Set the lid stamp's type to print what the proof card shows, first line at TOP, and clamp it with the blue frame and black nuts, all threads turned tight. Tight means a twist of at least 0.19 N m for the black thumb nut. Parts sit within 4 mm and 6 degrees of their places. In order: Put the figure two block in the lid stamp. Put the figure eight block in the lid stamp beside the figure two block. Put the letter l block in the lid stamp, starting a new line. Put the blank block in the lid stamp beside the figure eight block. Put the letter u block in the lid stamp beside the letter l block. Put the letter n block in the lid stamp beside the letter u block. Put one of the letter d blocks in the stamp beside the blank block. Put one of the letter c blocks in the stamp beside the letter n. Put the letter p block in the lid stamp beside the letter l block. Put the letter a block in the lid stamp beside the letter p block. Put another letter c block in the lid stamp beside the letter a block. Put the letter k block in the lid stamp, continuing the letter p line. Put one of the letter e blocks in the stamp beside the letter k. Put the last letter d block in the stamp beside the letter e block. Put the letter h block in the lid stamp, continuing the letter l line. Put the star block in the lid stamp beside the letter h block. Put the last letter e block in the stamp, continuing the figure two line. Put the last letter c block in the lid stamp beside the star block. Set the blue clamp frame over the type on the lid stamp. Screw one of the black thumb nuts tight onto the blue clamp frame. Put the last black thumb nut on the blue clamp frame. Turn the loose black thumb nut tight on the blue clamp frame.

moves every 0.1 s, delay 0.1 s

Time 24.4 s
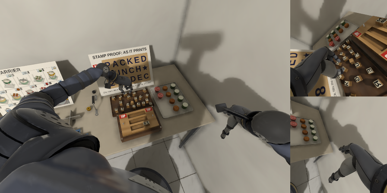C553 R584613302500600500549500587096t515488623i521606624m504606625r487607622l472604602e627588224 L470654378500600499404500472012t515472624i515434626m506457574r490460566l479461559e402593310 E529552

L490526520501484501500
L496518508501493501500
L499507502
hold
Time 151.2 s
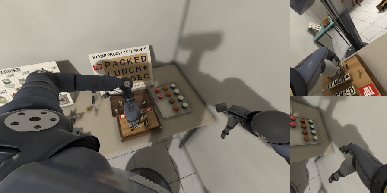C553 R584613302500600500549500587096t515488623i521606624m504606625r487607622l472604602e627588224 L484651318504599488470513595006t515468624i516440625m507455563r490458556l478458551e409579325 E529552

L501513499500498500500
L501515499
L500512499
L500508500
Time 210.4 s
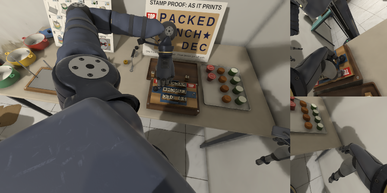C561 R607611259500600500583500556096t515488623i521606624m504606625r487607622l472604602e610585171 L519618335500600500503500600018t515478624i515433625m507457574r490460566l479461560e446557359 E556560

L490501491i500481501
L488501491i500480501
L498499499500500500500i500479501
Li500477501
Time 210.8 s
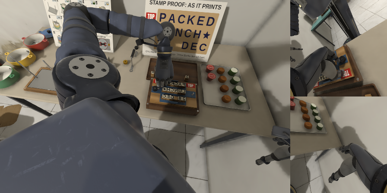C561 R607611259500600500583500556096t515488623i521606624m504606625r487607622l472604602e610585171 L518618334501600501502499600018t515478624i515434624m507457574r490460566l479461560e444556358 E556560

hold
Li500508500
Li500515500
L502500500i500514500
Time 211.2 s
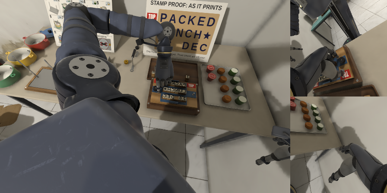C561 R608610260500600500583500556096t515488623i521606624m504606625r487607622l472604602e611585171 L518618334501600501502499600028t515478624i515414626m507457574r490460566l479461560e446557359 E556560

R500500499
Li500505499
L502499498i500505499
L505497496500500501500i501505499
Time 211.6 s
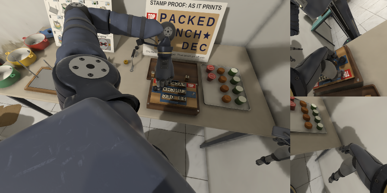C561 R608610259500600500583500556096t515488623i521606624m504606625r487607622l472604602e611585171 L519618334501600501502499600022t515478624i515426626m507457574r490460566l479461560e446557359 E556560

R500500501 L504493497i501504500
L500491497499499500500i500500501
L492493494499487500500
L484497490500472500500
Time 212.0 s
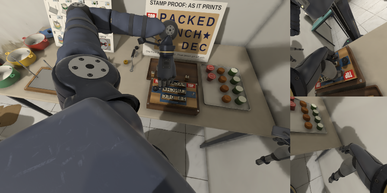C561 R607610260500600500583500556096t515488623i521606624m504606625r487607622l472604602e611585171 L520615333500600500501500600020t515478624i515430625m507457574r490460566l479461560e446557359 E556560

L486499491500462500500
L494499496500458500500i500500499
L500500499499471500500
L501500500
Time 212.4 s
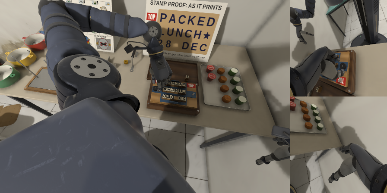C561 R608610260500600500583500556096t515488623i521606624m504606625r487607622l472604602e611585171 L515615330500600501453499588020t515478624i515429626m507457574r490460566l479461560e431550352 E556560

hold
hold
L499505500
L499510500501500500500
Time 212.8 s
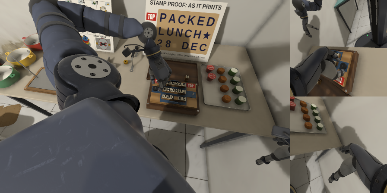C561 R607610260500600500583500556096t515488623i521606624m504606625r487607622l472604602e611585171 L515615330500600500444500583020t515478624i515429625m507457574r490460566l479461560e428548350 E556560

L500510501
R500500500 L500507501
hold
L500501500
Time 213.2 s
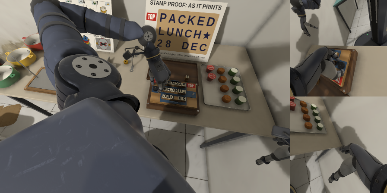C561 R607610260500600500583500556096t515488623i521606624m504606625r487607622l472604602e611585171 L515618330500600500444499583020t515478624i515429625m507457574r490460566l479461560e429549350 E556560

Lt500496500i500503500
Li500504500
Lt500496500
Lt500496500i500504500
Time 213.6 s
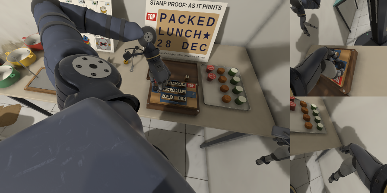C561 R607610260500600500583500556096t515488623i521606624m504606625r487607622l472604602e611585171 L515619330500600501444499583015t515475624i515432625m507457574r490460566l479461560e429549351 E556560

Lt500496500i500504500
Lt500496500
Lt500501500i500504500
Lt501494499i501506499
Lt502479493i503519493m500500497r500500498l500500498
Lt504466486i506530486r500500497l501500497
Lt504464483i506533483m500500497
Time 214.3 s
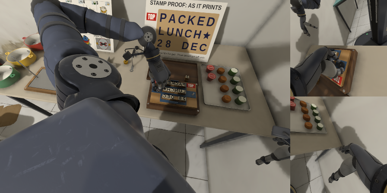C561 R607610260500600500583500556096t515488623i521606624m504606625r487607622l472604602e611585171 L515619330500600501444499583009t515471624i515437625m507457573r490460565l479461559e429549350 E556560

Lt504464483i507533483m500500497r500500497l501499497
Lt504464484m500500497r500500497
Lm500500497l500500498
Lm500500497r500500497l500500498
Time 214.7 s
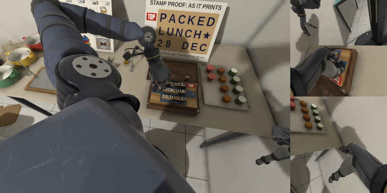C561 R607610260500600500583500556096t515488623i521606624m504606625r487607622l472604602e611585171 L515619330500600500444500583008t516470624i515437625m507457569r490460561l479460555e429549350 E556560

L500500499500503500500
L500500499500516500500m500500497r500499497l500499498
L501500499500531500500
L500500499500539500500t502465483i507534483m500500497l500499498
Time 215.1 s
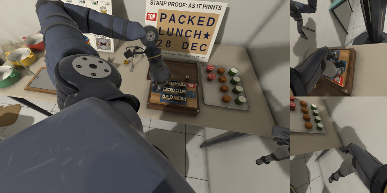C561 R607610260500600500583500556096t515488623i521606624m504606625r487607622l472604602e611585171 L515619330500600501458499591008t518470624i515437625m507457566r490460558l479460553e431550352 E556560

L499500499500538500500t499465483m500499498r499499498
L498500498500525501500
Lt499468485m500499499r500499499l500499499
hold
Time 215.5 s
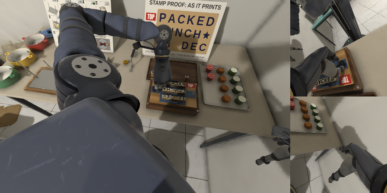C561 R607611260500600500583500556096t515488623i521606624m504606625r487607622l472604602e610585171 L516619330501600501499499600006t520467623i515438625m507456563r490459556l478459551e442556357 E556560

Lt497468485r500498499
L495500499499503501500
L495500499500513501500
L496500498500524501500e519506507
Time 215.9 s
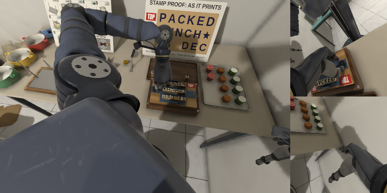C561 R607611260500600500583500556096t515488623i521606624m504606625r487607622l472604602e610585171 L516619330501600500502500600006t519467623i515437625m507455563r490457556l478458551e443557358 E556560

L496500499500529501500e525505508
L495500499500529501500
L495500500501519501500t496468485
hold
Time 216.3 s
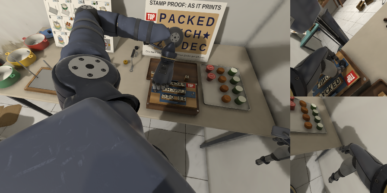C561 R607611260500600500583500556096t515488623i521606624m504606625r487607622l472604602e610586171 L516619329501600500539500592006t521467623i515438625m507455563r490457555l478458551e452559361 E556560

hold
Lt506474487i506531484
Lt507485493i506529484
L495500506t507487494i506528485
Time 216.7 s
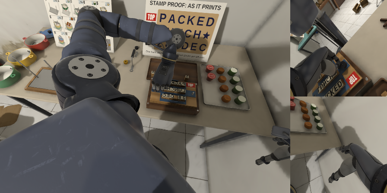C561 R607611260500600500583500556096t515488623i521606624m504606625r487607622l472604602e610586172 L516619329501600500542500591000t511448616i516444623m507455563r490457555l478458551e454560362 E556560

L494500506t506498500i504518492m500500502r500501502l501501502
L493500506t504517506i500499499m499501505r500501504l501501503
Lt503529507i498487501m499501510r500502509l501502507
Lt502533508i492484502m499499507r500501505l500501504
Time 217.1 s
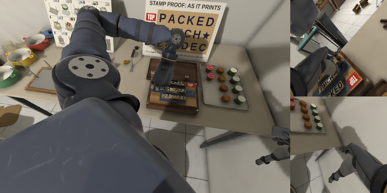C561 R607611260500600500583500556096t515488623i521606624m504606625r487607622l472604602e610586172 L515618329501600500542500591000t512449617i522442624m506456566r490458558l479459553e453560362 E556560

Lt504537508i495486502m500500506
Lt507539507i498495500m500500502r500500502l500500502
L500506505t508537505i499500499
R500500501 L501504504t508535504m500500501
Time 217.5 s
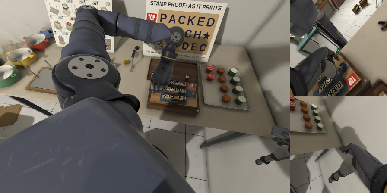C561 R607611260500600500583500556096t515488623i521606624m504606625r487607622l472604602e611586172 L515617329501600500543500590010t512467621i515428626m506456573r490459564l478460557e453559362 E556560

L501497505500500501500t509533503i500501500r500501502l500500501
L500492505499494501500t505515501l500501501
L500492501500479500500t497488500
L499497498500466500500t495481500
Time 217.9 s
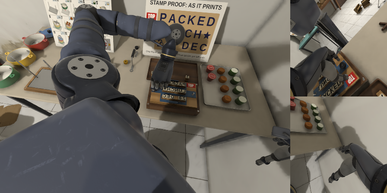C561 R607610259500600500583500556096t515488623i521606624m504606625r487607622l472604602e610585170 L515615330500600500536500593039t520496624i515428625m506456574r490460566l478461559e452559360 E556560

L499500498500461500500t496485500
R500500501 L499501501500461499500
L500500501500461499500t499497500
L500501500500467500500
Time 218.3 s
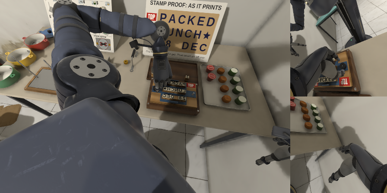C561 R607610259500600500583500556096t515488623i521606624m504606625r487607622l472604602e611585171 L515615330500600500480500598021t516479625i515428625m506456574r490460566l478461559e439554356 E556560

L500505499500482500500
L500508500
L500508501
L500506500
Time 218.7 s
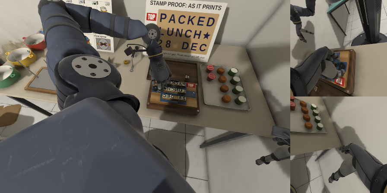C561 R607610260500600500583500556096t515488623i521606624m504606625r487607622l472604602e611586171 L515617330500600500458499591021t515478625i515428625m506456574r490460566l478461559e432551352 E556560

hold
hold
L500500500
hold
hold
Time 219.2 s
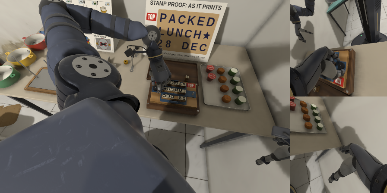C561 R607610260500600500583500556096t515488623i521606624m504606625r487607622l472604602e611586171 L515618330500600500458500591021t515478625i515428625m506456574r490460566l478461559e432551353 E556560

L500500501
L499501501t500495500i500504500
L500501501
Lt500495500i500505500
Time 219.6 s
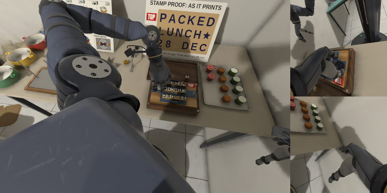C561 R607610260500600500583500556096t515488623i521606624m504606625r487607622l472604602e611585171 L515619330500600500458500591018t515476625i515430625m506456574r490460566l478461559e432551353 E556560

Lt500495500i500505500
Lt500495500i500505500
Lt500495500i500505500
Lt500498499i500502499
Lt501485495i502514495m500500499r500500498l501500499
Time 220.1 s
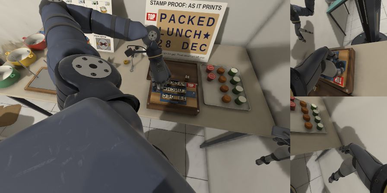C561 R607610260500600500583500556096t515488623i521606624m504606625r487607622l472604602e611585171 L515619330500600500458500591009t515470624i515436625m506456574r490460565l479461559e433551353 E556560

Lt503471489i505527489m500500497r500500497l501500497
Lt504463483i506535483
Li507534483m500500497r500500497l501500497
Li507534483m500500497r500500497
Lt504464483m500500497r500500497l501499498
Lm500500497r500500497l500500498
hold
